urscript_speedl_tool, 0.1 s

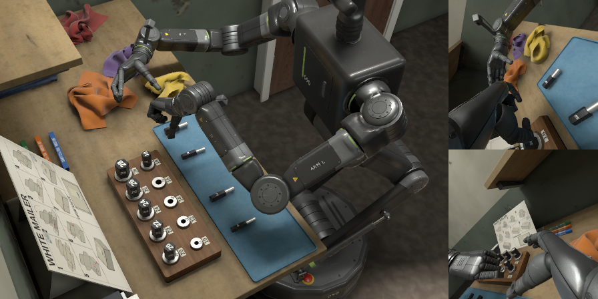R -218 1081 1140, 42 22 -88, -88 -14 -45, 96, tips 15 -12 123, 21 106 124, 4 106 125, -13 107 122, -28 104 102. L -142 1121 1025, -34 92 -20, 48 -2 -88, 22, tips 17 -21 107, 16 -73 108, 7 -43 74, -10 -41 66, -21 -40 59. Base. Camera 1227, 2 76 65, 100 -3 0

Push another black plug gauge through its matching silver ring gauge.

speedl(in_tool([0.000, 0.000, 0.000, 0.00, 0.00, 0.00]), a=5) # right
rq_move(0) # right
set_thumb([0.000, 0.000, 0.000]) # right
set_index([0.000, 0.000, 0.000]) # right
set_middle([0.000, 0.000, 0.000]) # right
set_ring([0.000, 0.000, 0.000]) # right
set_little([0.000, 0.000, 0.000]) # right
speedl(in_tool([0.080, -0.072, 0.043, 0.00, 0.99, -0.04]), a=5) # left
rq_move(196) # left
set_thumb([0.000, 0.000, 0.000]) # left
set_index([0.000, 0.000, 0.000]) # left
set_middle([0.000, 0.000, 0.000]) # left
set_ring([0.000, 0.000, 0.000]) # left
set_little([0.000, 0.000, 0.000]) # left
set_base([0.000, 0.000, 0.00])
